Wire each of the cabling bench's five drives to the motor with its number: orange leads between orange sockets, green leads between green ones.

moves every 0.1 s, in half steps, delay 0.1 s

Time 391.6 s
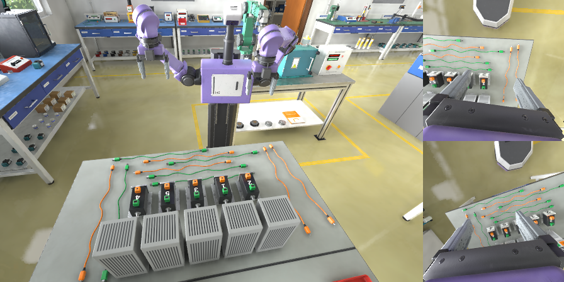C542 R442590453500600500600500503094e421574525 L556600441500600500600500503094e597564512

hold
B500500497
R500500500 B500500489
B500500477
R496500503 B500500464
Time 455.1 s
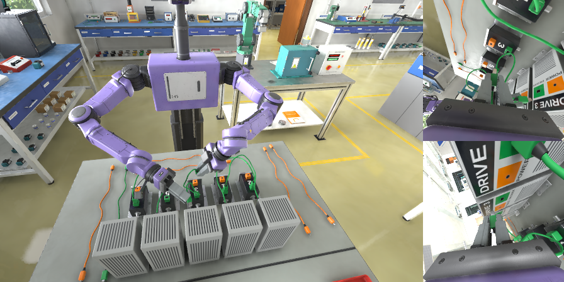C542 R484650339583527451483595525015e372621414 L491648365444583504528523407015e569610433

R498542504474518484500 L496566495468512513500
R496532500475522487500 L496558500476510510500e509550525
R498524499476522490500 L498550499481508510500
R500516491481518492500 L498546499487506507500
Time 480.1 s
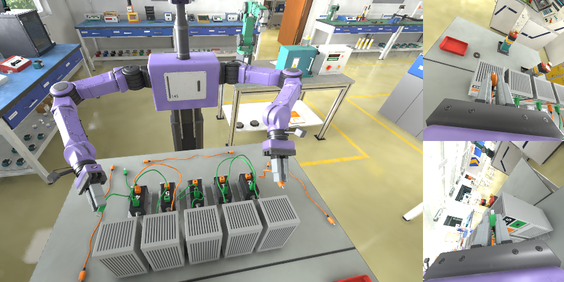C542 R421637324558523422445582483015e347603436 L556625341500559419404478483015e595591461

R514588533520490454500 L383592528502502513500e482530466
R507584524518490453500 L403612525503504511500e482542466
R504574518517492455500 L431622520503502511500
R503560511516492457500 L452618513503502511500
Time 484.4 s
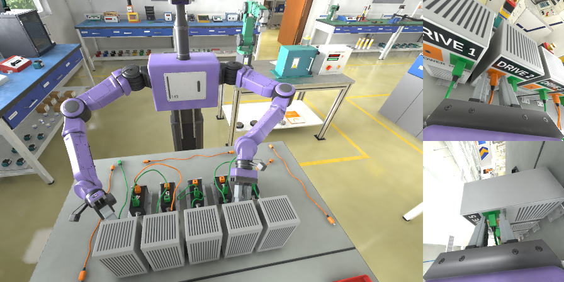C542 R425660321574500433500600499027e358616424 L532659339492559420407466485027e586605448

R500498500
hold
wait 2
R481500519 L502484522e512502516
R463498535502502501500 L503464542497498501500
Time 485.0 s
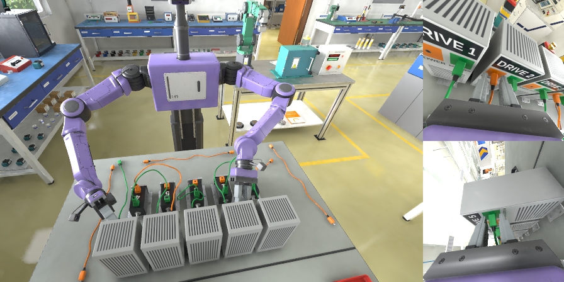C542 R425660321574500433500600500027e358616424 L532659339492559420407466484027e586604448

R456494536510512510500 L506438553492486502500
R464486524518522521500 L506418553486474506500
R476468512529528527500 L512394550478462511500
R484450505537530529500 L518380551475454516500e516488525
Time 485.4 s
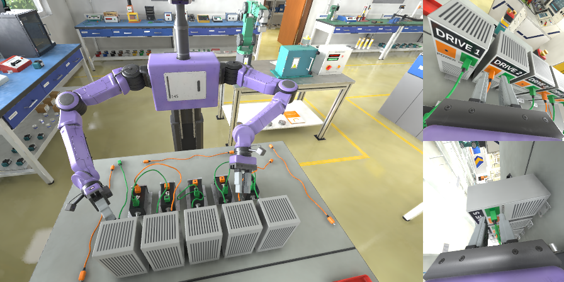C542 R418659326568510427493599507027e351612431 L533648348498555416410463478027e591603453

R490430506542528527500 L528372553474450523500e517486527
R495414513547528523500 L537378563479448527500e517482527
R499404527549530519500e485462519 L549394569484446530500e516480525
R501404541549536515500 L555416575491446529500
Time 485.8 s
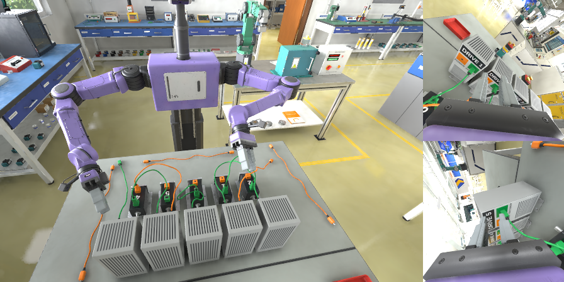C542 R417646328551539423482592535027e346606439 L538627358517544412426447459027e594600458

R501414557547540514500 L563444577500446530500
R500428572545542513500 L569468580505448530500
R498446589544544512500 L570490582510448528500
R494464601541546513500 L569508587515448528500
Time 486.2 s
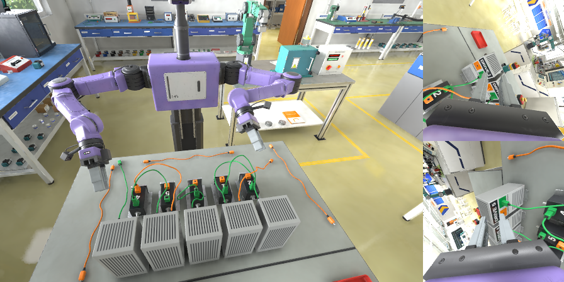C542 R417631338529563428488577563027e344600440 L549617372536548420453435440027e597597464

R488484612540548514500 L570522589517448527500
R483502618538548518500 L570534589517446527500
R477518619536548517500 L568544590519444528500e513500543
R471530618535548519500 L561552589519444528500e511504542
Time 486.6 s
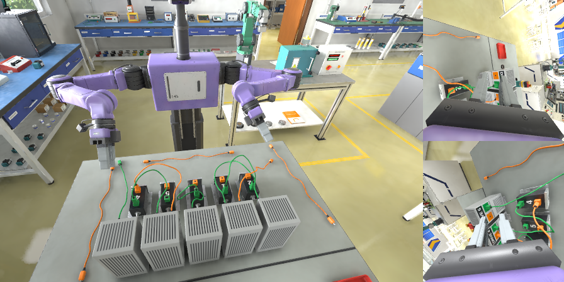C542 R415628358504580440503560580027e345596440 L561621388549562438485436424027e600595472

R467542614534546516500 L555556588520444526500e509504539
R463550607534544516500 L549560583518444526500e506504535
R461558599536544513500 L543564577519442524500
R461562590539544512500 L536566569519442524500
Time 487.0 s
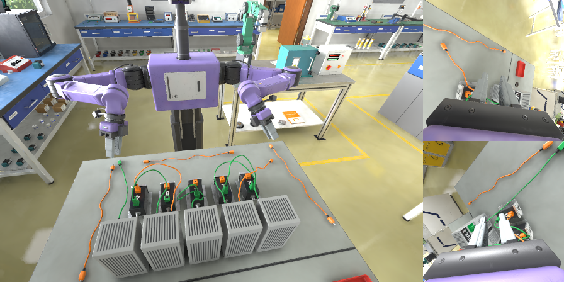C542 R409635378482590459521544587027e345595439 L571631403554576463521445419027e602596480

R464568581540544510500 L531570562519442524500
R466572573538544509500 L525572554520442522500
R468576565539546507500 L521576545521442520500
R468576556536544508500 L516578538524444519500
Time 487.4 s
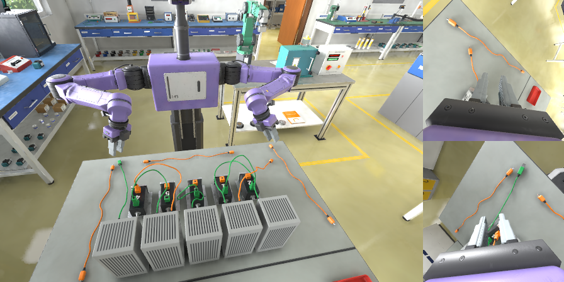C542 R403647393470594486543526587027e345595439 L576643413551586491556460427027e602596482

R469578549536542508500 L512582529525446518500
R470582543534540509500 L508586523527446517500e495516468
R470584539531538510500 L508588518528446515500e488520462
R469588538528536511500e508526486 L506592514528446515500e486524458
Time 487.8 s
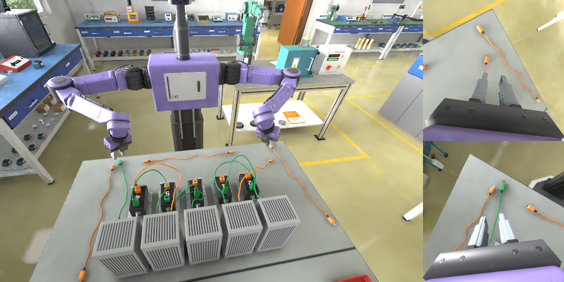C542 R397661401466593515563511577027e346597437 L578658418539590520581477446027e602598478

R466588539526532511500e506526492 L504594514529446513500e486528454
R465590540524530510500 L504596514527448512500e483532455
R468580539521528507500 L503588511523452512500
R469570538518528505500 L502578508518458512500
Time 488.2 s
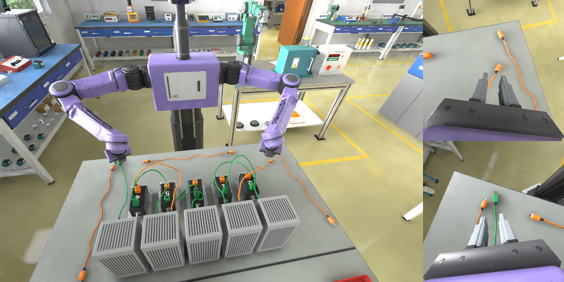C542 R391677408465586537577504564027e347602435 L579675421521586547596492472027e599603470

R473554533512526502500 L502562508515466510500
R479540527509522500500 L501548507510472507500
R487522516505514498500 L500528504504484505500
L499512502501492503500
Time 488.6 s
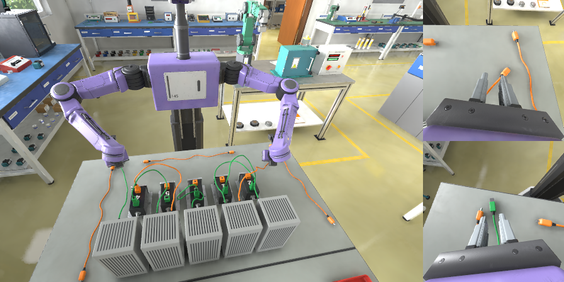C542 R387686414470582549586500552027e347604436 L580686422505582557600499493027e597607465

L500502500
hold
hold
L504498500495518502500
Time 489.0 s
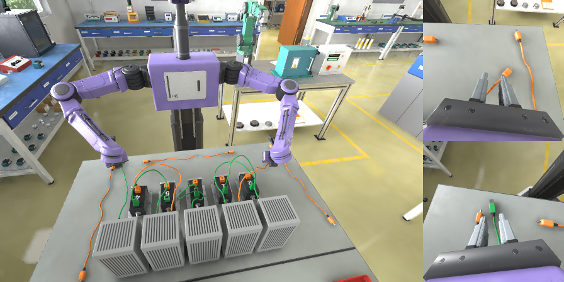C542 R387687414471582550587500550027e346604437 L580687422503582557600500495027e597608465

L507496499488538505500
L509494500486550506500
R499500502 L511494501483554507500
L509496500483554507500e513504536
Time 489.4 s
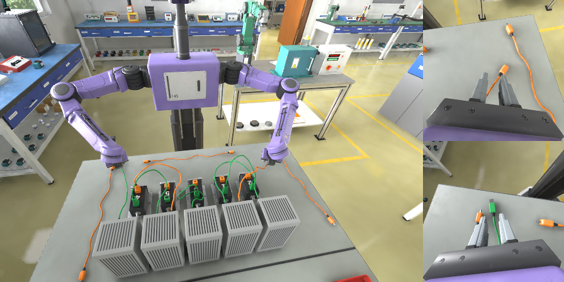C542 R387687414471582550587500550027e346604437 L581686422513586550596502473027e598607468

L510496498483554507500
L508496498483554507500
L508494498486550506500
L505496498489536503500
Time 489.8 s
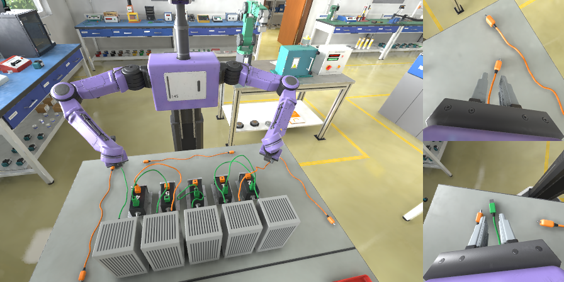C542 R387687414471582550586500550027e346605437 L582685422523591534582501443027e600607475

hold
hold
hold
hold
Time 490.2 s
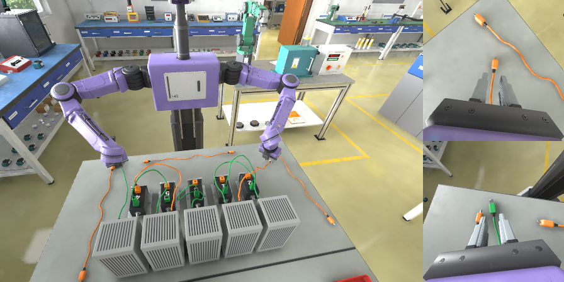C542 R387687414471582550586500550027e346605437 L583685422526592528575500434027e601606478

R492514514508504506500 L509512509504502497500
R482526529518506512500 L517524518508504493500
R478536538526504516500 L528536528516504488500
R479534536526502514500 L531540532519502485500
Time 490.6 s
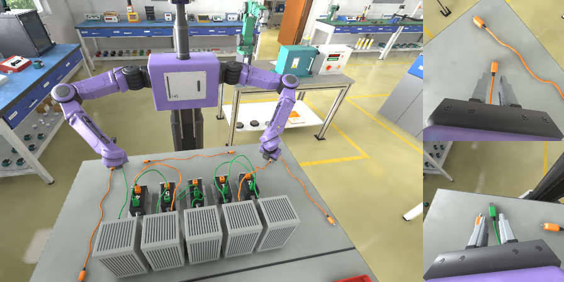C542 R385689417469577556588500548027e347605436 L585688424528591531574500433027e601607478

R484528530521500511500 L526536527516500486500
R489518521514500508500 L518526521511500488500
L510514512
R497504505504500502500
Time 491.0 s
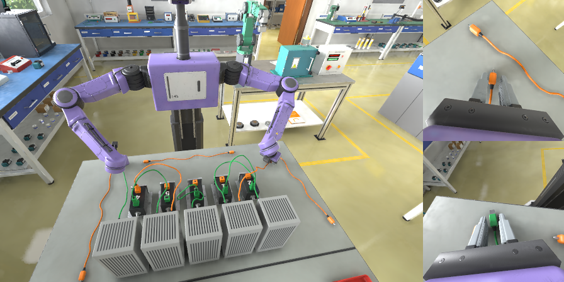C542 R382694422465568565588500548027e350608432 L589693428536585539574500432027e600609476

hold
hold
hold
R500500500500500500473 L500500500502500501473
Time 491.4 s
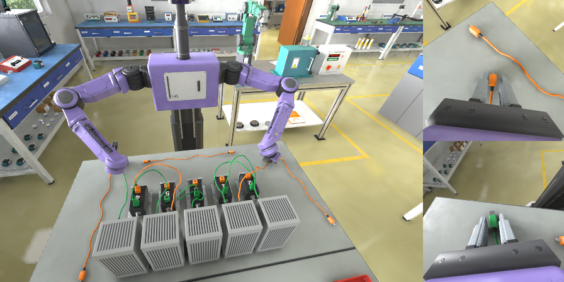C542 R382694422464567565588500548027e351608431 L589694428536585539574500432027e600609475

hold
hold
hold
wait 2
R502474496496500498500 L498478499
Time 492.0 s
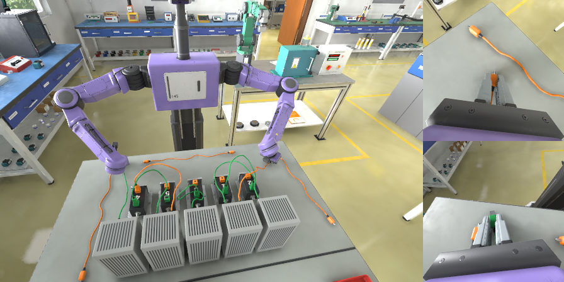C542 R382694422464567565588500548015e351608431 L589694428536585540574501432015e600609475

R505446491493502496500e479482527 L497454496
R518414478484506492500 L489430492500500504500
R532398465474508489500 L479420489501498507500
R553388447466510484500 L466418487497498510500e503480506
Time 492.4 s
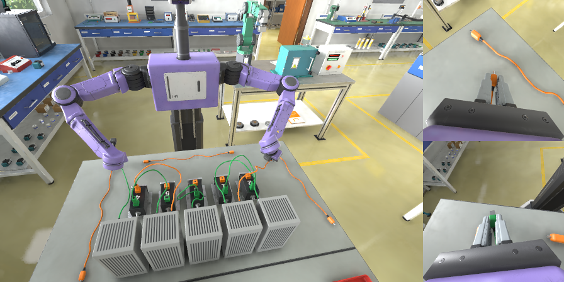C542 R383687421467570563588500547015e348606435 L589688428535585539574501432015e601607476

R569386435462510482500 L462420487493498512500e503484511
R581388425460510481500 L456428488490498515500
R587390422458510480500 L454434489489498517500
R591394419458512480500 L451444490486500518500
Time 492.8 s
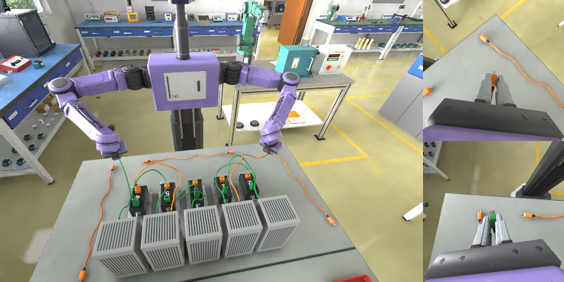C542 R394667410478586547591501542015e345599438 L582673425529589536574504433015e602603479

R593396418458512480500e519474469 L448448491486500518500
R596398417458512482500e524472463 L447454490483500518500
R599400417456512481500e531472458 L443458488482500522500
R605408413455512483500e537472452 L437462482480500525500
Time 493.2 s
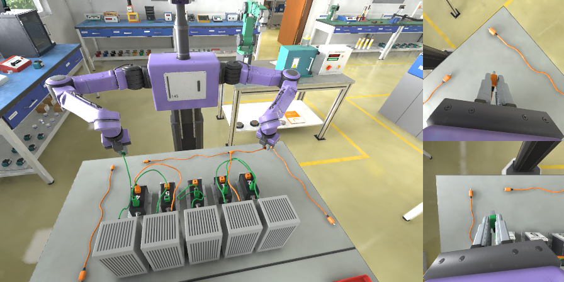C542 R410649396491597524594500535015e348594433 L573664424519594528574505433015e602601481

R610418409452514484500 L430464479478500529500
R614446400448516486500 L423466470474498532500
R614476393446518487500 L420472462471498532500
R606522394446518491500e561514442 L422482454471500532500
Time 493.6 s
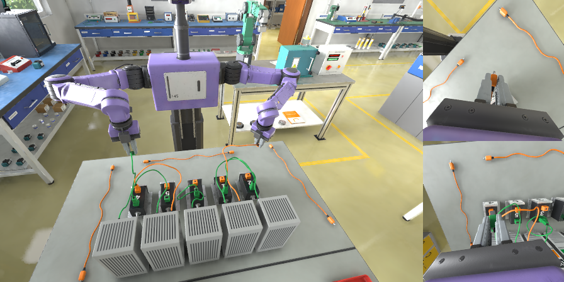C542 R429634380501600497596500527015e357589424 L561657420503599515573508432015e603599484

R589566400446518494500 L431492447472500531500
R565606417450514496500 L445512446474502527500
R541628436452510497500e521564477 L460530447473504526500
R516636461454504493500 L474554455469506529500
